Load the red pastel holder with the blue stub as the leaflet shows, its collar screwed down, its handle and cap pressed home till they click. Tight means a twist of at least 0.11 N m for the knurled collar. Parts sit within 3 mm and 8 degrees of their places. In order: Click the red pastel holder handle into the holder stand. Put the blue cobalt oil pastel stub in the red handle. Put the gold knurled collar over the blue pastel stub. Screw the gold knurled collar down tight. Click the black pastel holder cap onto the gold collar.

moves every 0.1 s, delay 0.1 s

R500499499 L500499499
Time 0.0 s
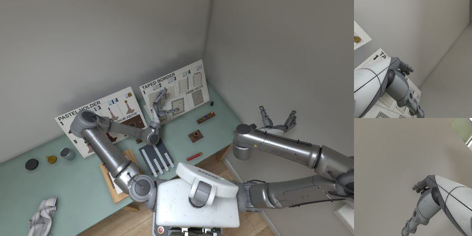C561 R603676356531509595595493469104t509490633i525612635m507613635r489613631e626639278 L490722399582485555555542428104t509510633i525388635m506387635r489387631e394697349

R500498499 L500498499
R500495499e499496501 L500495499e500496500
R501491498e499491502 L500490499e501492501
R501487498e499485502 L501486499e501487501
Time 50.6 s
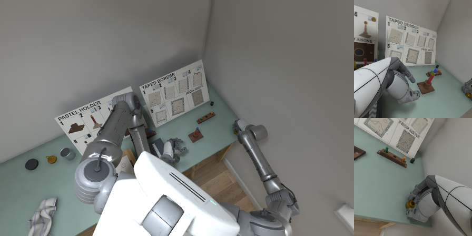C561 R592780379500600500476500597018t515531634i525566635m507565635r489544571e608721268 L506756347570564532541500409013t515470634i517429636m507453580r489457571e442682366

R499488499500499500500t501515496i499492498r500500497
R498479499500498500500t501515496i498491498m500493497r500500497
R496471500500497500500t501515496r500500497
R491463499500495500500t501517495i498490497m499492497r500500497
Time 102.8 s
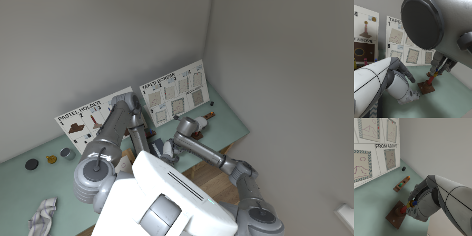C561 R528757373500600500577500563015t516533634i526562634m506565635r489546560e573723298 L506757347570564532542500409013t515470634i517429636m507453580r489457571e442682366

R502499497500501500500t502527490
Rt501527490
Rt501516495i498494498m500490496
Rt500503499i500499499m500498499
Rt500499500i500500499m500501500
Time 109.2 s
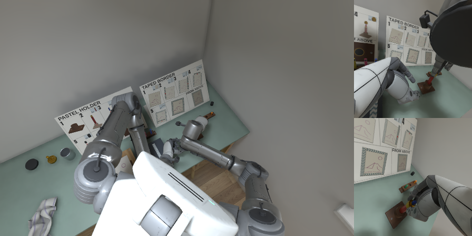C561 R528757373499600500559501581016t516532634i527563635m508566636r489547560e582721297 L506757347570564532541500409013t515470634i517429636m507453580r489457571e442682366

R501500498500516499500t504530489i497489496m499486493
R502500498t504529489m498485493
R502500498499503500500t504529489i497491497
Rt504529489m498484493
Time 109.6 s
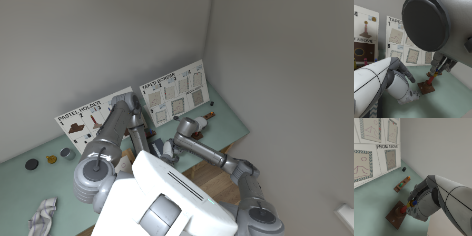C561 R528757373500600500575500566015t516533634i526562635m508567636r489547560e575722299 L506757347570564532541500409013t515470634i517429636m507453580r489457571e442682365

Rt503527490
R503500498500500500500t502513496i499495498m500493497
Rt500499500i501500500m501500500
Ri500501500m500501500
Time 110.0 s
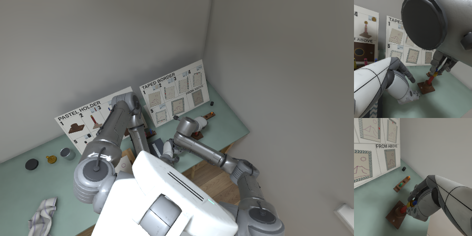C561 R528757373500600500576500565015t516533634i527562635m506567636r489547560e574722299 L506757347570564532541500409013t515470634i517429636m507453580r489457571e442682365

Rm500501500
Rt500501500i499501500m500501500
Rt500500499i500501500m500502500
R500497498t500497500i500505500m500505500r500499501
R500493498t499493499i500512499m500508499r500498505
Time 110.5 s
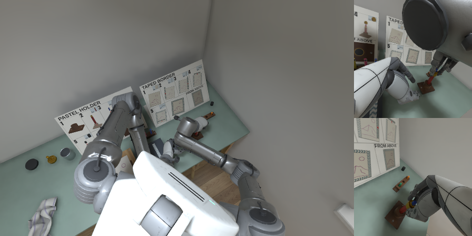C561 R528757373500600500576500565021t515530634i527565635m506568636r489547560e574722299 L506757347570564532541500409013t515470634i517429636m507453580r489457571e442682366

R500487499t499492500i499514500m500508500r500497507
R500482499t499496500i499509500r500497507
R499477500i499503500r500499506e510485516
R496473501501499501500i500499500e532453541
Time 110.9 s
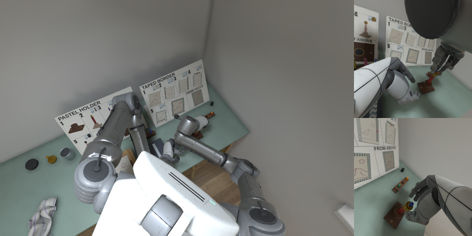C561 R528753372500600500576500565039t514523634i526578635m506577636r489544567e574721300 L506757347570564532541500409013t515470634i517429636m507453580r489457571e442682366

R500474500500499500500r500500503e543431552
R504476498499501499500e530442539
R504479498e515464522
R500483498e507477513
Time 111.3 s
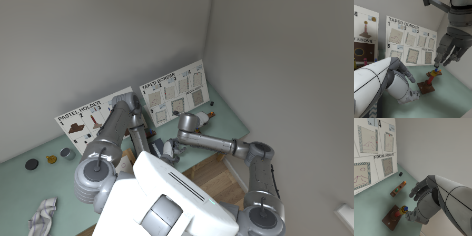C561 R528744373500600501575499566038t514523634i526578635m506577636r489543571e587701315 L506757347570564532541500409013t515470634i517429636m507453580r489457571e442682366

R500489499e505484509
R500495499
hold
hold
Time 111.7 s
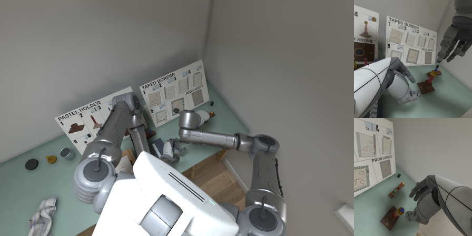C561 R528738372500600500576500565038t514523634i526578635m506577636r489543571e589694319 L506757347570564532541500409013t515470634i517429636m507453580r489457571e442682366

hold
Ri499501501m500500499
Rt499493501i498509502m500493496
R500499499t497482502i496521502m499479479
Rt495472500i493527500m500471459
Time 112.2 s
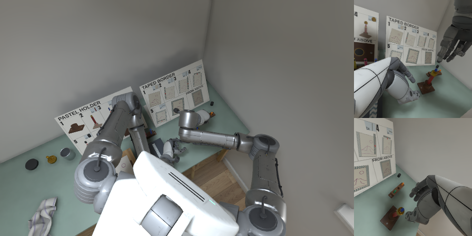C561 R528738372500600500576500565042t514520635i525583637m506573633r489543571e589694319 L506757347570564532541500409013t515470634i517429636m507453580r489457571e442682366

Rt496473498i494525497m501479452
Ri494514497
Ri497506498m501498488
Rm500500496
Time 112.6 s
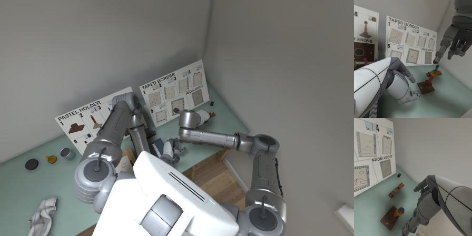C561 R528738372500600500576500565072t509491633i517610635m507547583r489543571e589694319 L506757347570564532541500409013t515470634i517429636m507453580r489457571e442682366

hold
R501499500t501505501i500497501
R504498504501500501500t502509501i500493501e505493502
R509497509503500502500t502511501i500490501e511486503
R514497514504501503500t502511500i500490500e516483502
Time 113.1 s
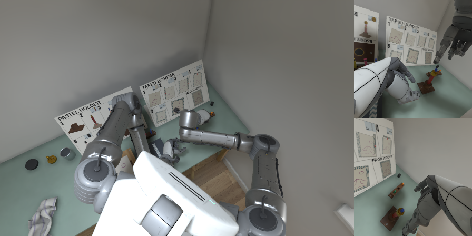C561 R529738373499600501576500565067t509495634i516609635m507547581r489543571e589694319 L506757347570564532541500409013t515470634i517429636m507453580r489457571e442682366

R520499520506502505500t502510500i500491500e519488497
R527501525509503506500t502510500i500490500e522495490
R533503529512504508500t502510500i500489500e525499484
R537507532514504509500t502510500i500489500
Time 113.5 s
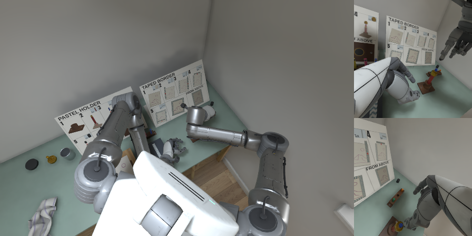C561 R536738382494599509578499563048t512508634i516596636m507547581r489543571e597689318 L506757347570564532541500409013t515470634i517429636m507453580r489457571e442682366

R538512533515504510500t502509500i500489500e522513475
R538516532516505510500t502509500i500489500e518517475
R536519532516505510500t501507500i500495500e513517477
R533523532517505510500t500501500i500496500e507517480
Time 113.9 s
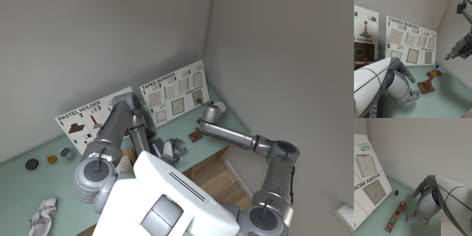C561 R548742395483595525581499559031t513518634i516584636m507547580r489543571e606692310 L506757347570564532541500409013t515470634i517429636m507453580r489457571e442682365

R529527531516504510500t500501500
R524532530516504510500t500499500i500497500
R517535528514504509500t500507499i500491499m500500498r500500498
R510535524512504507500t500502500i499499500m500499500r500501500e477524497
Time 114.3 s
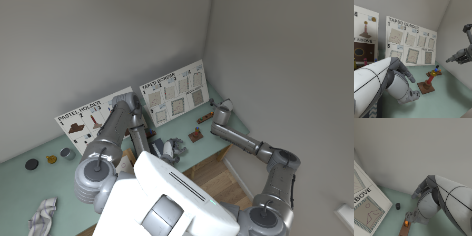C561 R561751410472585545585499553025t514522634i517578636m507547580r489543571e606699303 L506757347570564532541500409013t515470634i517429636m507453580r489457571e442682365

R504531519510503505500m500500501r500500501e475519502
R499527514507502504500i500504500m500500501r500500501
R497520510504501503500i500502500
R496513506503501501500
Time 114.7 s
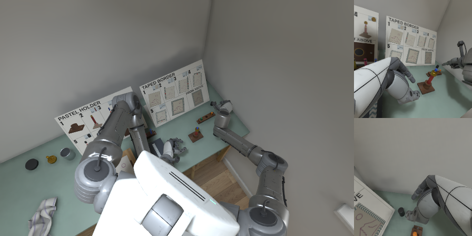C561 R564765420467575558587500550021t514524634i516576636m507547580r489544572e597707303 L506757347570564532541500409013t515470634i517429636m507453580r489457571e442682365

R497508503
hold
hold
R499499499
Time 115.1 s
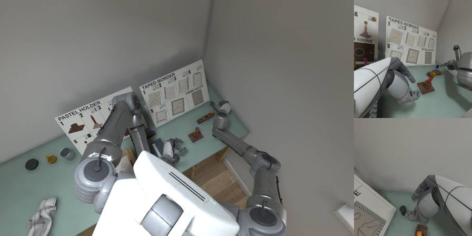C561 R563770423467572561587500549022t514524634i516578636m507547580r489543571e593710303 L506757347570564532541500409013t515470634i517429636m507453580r489457571e442682365

hold
R499500500
R498502502
R496505505
R494509509e478507507
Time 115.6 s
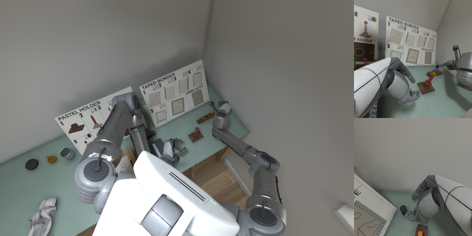C561 R563771424466572561587500549022t514524634i516578636m507547580r489543571e592710304 L506757347570564532541500409013t515470634i517429636m507453580r489457571e442682365

R493512510e472508507
R493512509
R495509508
R496507506
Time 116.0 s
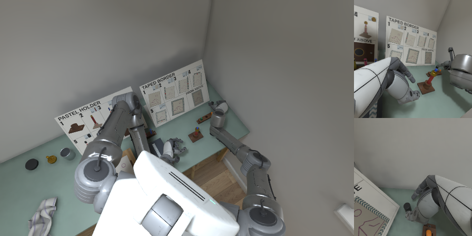C561 R561775427466572560587500549022t514524634i516578636m507547580r489543571e583712306 L506756347570564532542500409013t515470634i517429636m507453580r489457571e442682365

R497505504
R498504503
R498502502
hold
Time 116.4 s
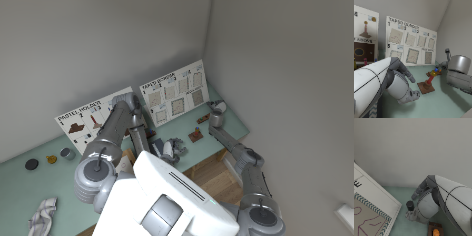C561 R559779430466572561587500549022t514524634i516578636m507547580r489543571e577712309 L506757347570564532541500409013t515470634i517429636m507453580r489457571e442682365

hold
hold
R500499499
Rt500502500i500498500
Rt501505500i500495500
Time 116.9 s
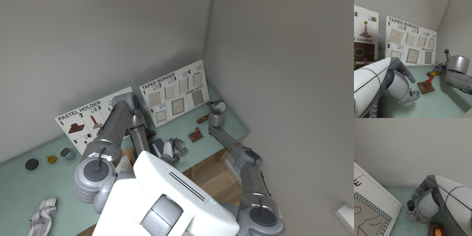C561 R559779431467572561587500549022t514524634i516578636m507547580r489543571e576712309 L506757347570564532541500409013t515470634i517429636m507453580r489457571e442682365

Rt501505500i500495500
Rt501505500i500495500
Rt501504500i500494500
Rt501504500i500494500
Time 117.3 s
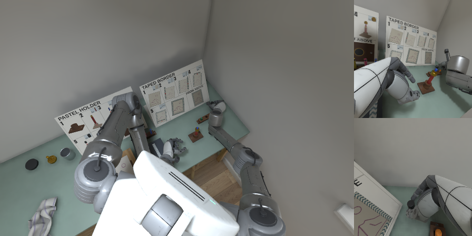C561 R559779431467572561587500549014t515530634i517572636m507547580r489543571e576712309 L506757347570564532541500409013t515470634i517429636m507453580r489457571e442682365

Rt500504500i500494500
Rt501504500i501494500
Rt500500499i500498500
Rt501509497i502489496m500500499r500500499
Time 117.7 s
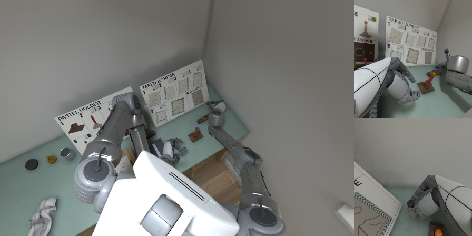C561 R559779431467572561587500549008t516533635i517567636m507547580r489543571e576712309 L506757347570564532541500409013t515470634i517429636m507453580r489457571e442682365

Rt502520493i503480492m500500496r500500497
Rt503529490i505473488
Rt503528490i504475489m500500496r500500497
Rt503528490m500500497r500500497
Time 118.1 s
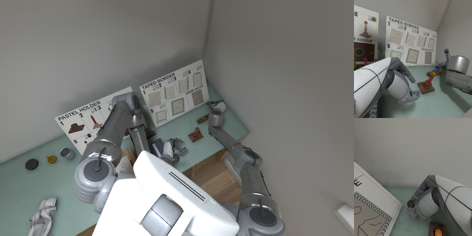C561 R559779431467572561587500549006t516534634i517564635m507547577r489543569e576712309 L506757347570564532541500409013t515470634i517429636m507453580r489457571e442682365

Rt503527490m500500497r500500497
Rt503527490i500474488m500500497r500500497
R499498499t503526490m500500497r500501497
Rt504527490m500500497r500501497
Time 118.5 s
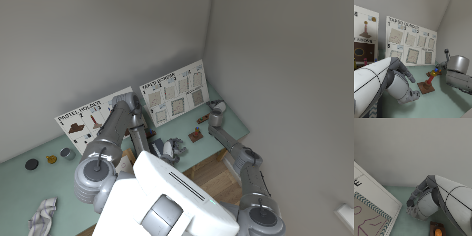C561 R559779431467572561587500549006t516534634i519565635m507547573r489543565e576712309 L506757347570564532541500409013t515470634i517429636m507453580r489457571e442682365

Rt504527489i505475489m500500497r500501497
R500498498t504527489m500500497
Rt504527489m500501497r500501498
R500496498t504527489
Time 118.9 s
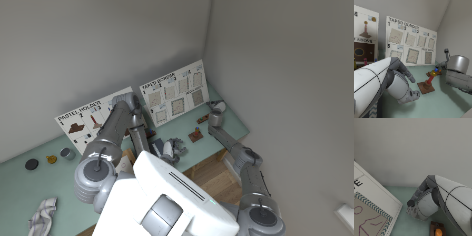C561 R558779431467572561587500549006t516534634i517565635m507547570r489545562e576712309 L506757347570564532541500409013t515470634i517429636m507453580r489457571e442682365

R500492499t504527490m500501499r500502499
R500485499t504527490
R500476497500499500500t504527490
R498468494500498500500t504527489e524492497
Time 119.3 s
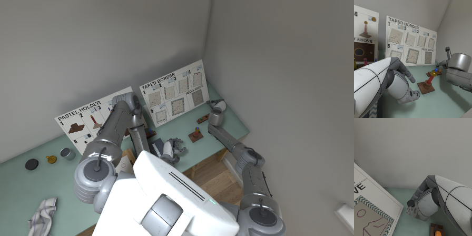C561 R558775431467572561587500549006t516534634i517565635m507548568r489547560e578712309 L506757347570564532541500409013t515470634i517429636m507453580r489457571e442682365

R496460490500498500500t504527489e529490496
R492455484500497500500t504527489e531490493
R488454476500496500500t504527490e531491490
R484456470500495501500t504527490e529492487
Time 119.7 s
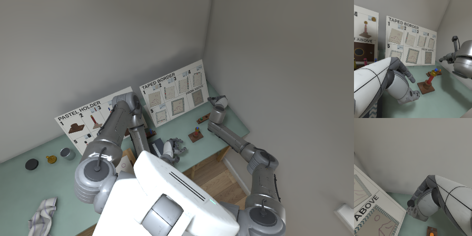C561 R556759426465572559586499552006t516534634i517565635m507548568r489547560e591709306 L506757347570564532541500409013t515470634i517429636m507453580r489457571e442682365

R481461464500495501500t504527490e526494486
R479467460500494500500t504527490e522497485
R477473456500494500500t504527490e519500484
R476477455500494500500t504527489e515501484
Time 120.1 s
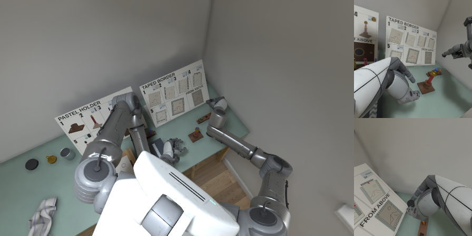C561 R549744411460572557582499557006t516534634i517565635m507548568r489547560e602707300 L506757347570564532541500409013t515470634i517429636m507453580r489457571e442682365

R474483453500494500500t504527489e512503484
R474488451500494500500t504527489e509506483
R474494450499494500500t504527490e506509482
R475499453499494500500t504527490e504510481
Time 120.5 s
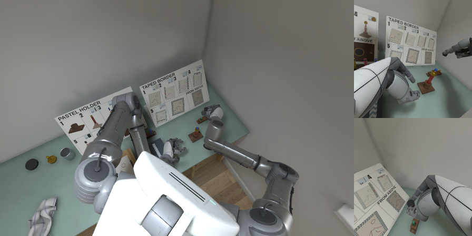C561 R539737391456572554577499564006t516534634i517565635m507548568r489547560e608708293 L506757347570564532541500409013t515470634i517429636m507453580r489457571e442682366

R477505458500494500500t504527490e501510482
R480511465500494500500t504527490e501510483
R486517474500495500500t504527489e500510485
R491517484499496501500t504527489e500507489
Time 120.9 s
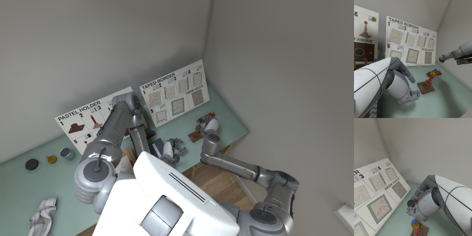C561 R530740375453572550572499569006t516534634i517565635m507548568r489547560e608712285 L506757347570564532541500409013t515470634i517429636m507453580r489457571e442682365

R496515492t504527489e500504493
R498510496500499500500t504527490
Rt504527490
Rt504527490
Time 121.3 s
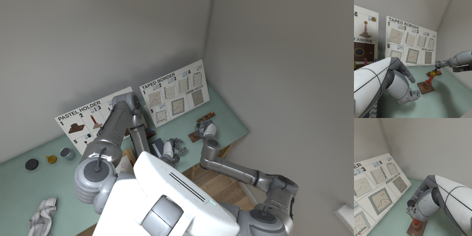C561 R529745372451572549570499571006t516534634i517565635m507548568r489547560e608715281 L506757347570564532541500409013t515470634i517429636m507453580r489457571e442682366

Rt504527490
Rt504527489
Rt504527489
Rt504527489
R500500500t504527490
Rt504527490
hold
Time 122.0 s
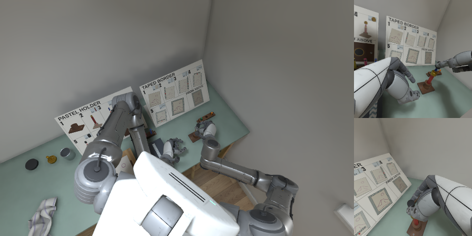C561 R529746372451572549570499571006t516534634i517565635m507548568r489547560e608715281 L506757347570564532541500409013t515470634i517429636m507453580r489457571e442682366

hold
R499501499499500500500
R498504499498500499500
R499506499498500499500
R499507499
R500507499
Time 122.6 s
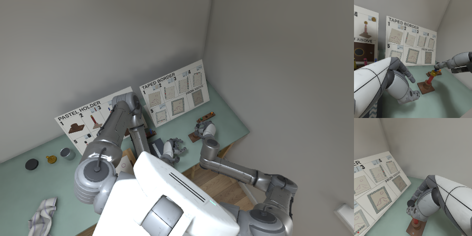C561 R529747372452573548570500571006t516534634i517565635m507548568r489547560e608715281 L506757347570564532541500409013t515470634i517429636m507453580r489457571e442682366

R499507499
R500508499
R500508499
R500507499e500500501
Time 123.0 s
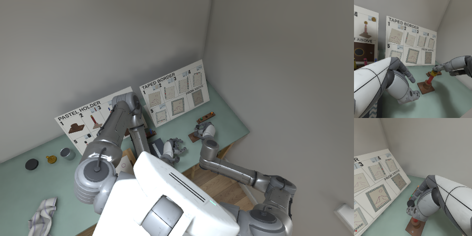C561 R529751372452574547570501571006t516534634i517565635m507548568r489547560e607717280 L506757347570564532541500409013t515470634i517429636m507453580r489457571e442682366

R500508499
hold
hold
hold
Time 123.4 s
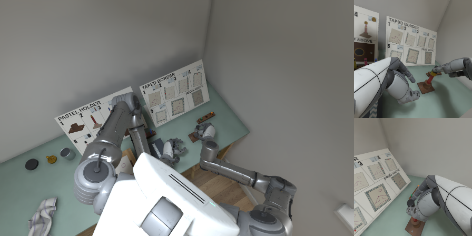C561 R529752372451573548570500571006t516534634i517565635m507548568r489547560e607717280 L506756347570564532541500409013t515470634i517429636m507453580r489457571e442682366

R499503500
R499500500
R499498500
R499496499
R499496499
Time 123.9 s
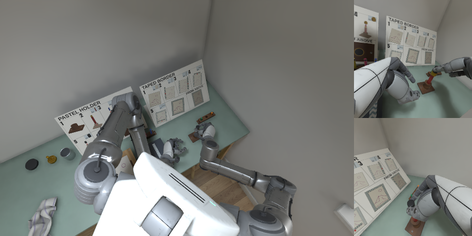C561 R529751372451574547570501571006t516534634i517565635m507548568r489547560e607717280 L506757347570564532541500409013t515470634i517429636m507453580r489457571e442682366

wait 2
Rt503521493i503481493
Rt501507498i501493498
Rt500499500i500501500
hold
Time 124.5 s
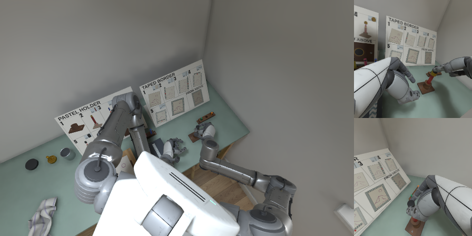C561 R529751372452574547570501571008t516533634i517565635m507548568r489547560e607717281 L506757347570564532541500409013t515470634i517429636m507453580r489457571e442682366

Rt500499500
R500498499i500500499
R502495497t500498500i500502500
R504491495t499494500i500507500m500499503r500499503
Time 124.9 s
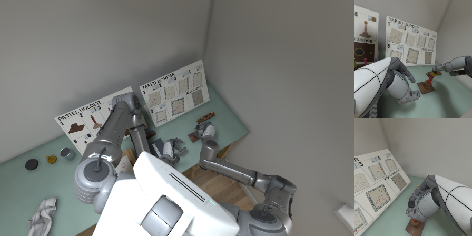C561 R528750372452574547570501571010t515531634i517567635m507548568r489547560e607716281 L506757347570564532541500409013t515470634i517429636m507453580r489457571e442682366

R507486492t499492500i500511500m500500505r500499506e510492498
R509480490t499495500i499507500m500499508e513489498
R509472488m500499508r500499506e514488499
R507466487m500500506r500498505e513488501
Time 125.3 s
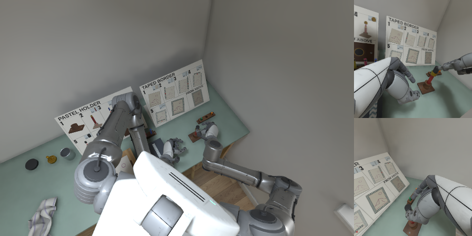C561 R531745369452574547570500571021t514525634i517577635m507548573r489546566e611714280 L506756347570564532541500409013t515470634i517429636m507453580r489457571e442682365

R505463482m500499503e512489501
R502464477m499500502r500499502e509491500
R499471475
R497479477r500500501
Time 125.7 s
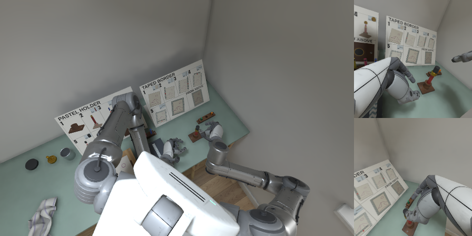C561 R534729361452574547570500571021t514525634i516577635m507547579r489544571e616710279 L506757347570564532541500409013t515470634i517429636m507453580r489457571e442682366

R497487483m500500501
R498491489
R498495494
hold
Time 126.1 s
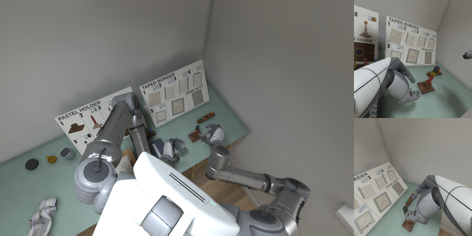C561 R533724355452574547570501571021t514525634i516577635m507546580r489544571e616710278 L506757347570564532541500409013t515470634i517429636m507453580r489457571e442682366

R499499499
hold
hold
hold
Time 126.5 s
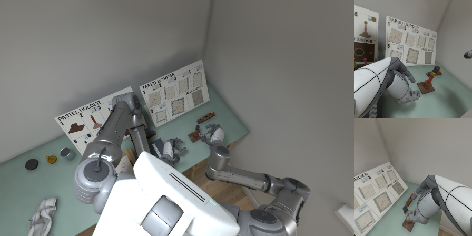C561 R533724355452574547570501571021t514525634i516577635m507546580r489544571e616710278 L506757347570564532541500409013t515470634i517429636m507453580r489457571e442682366

hold
hold
hold
hold
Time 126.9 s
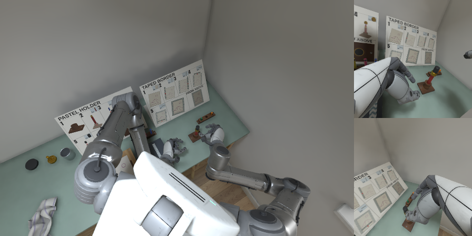C561 R533724355452574547570501571021t514525634i516577635m507546580r489544571e616710278 L506757347570564532541500409013t515470634i517429636m507453580r489457571e442682366

done
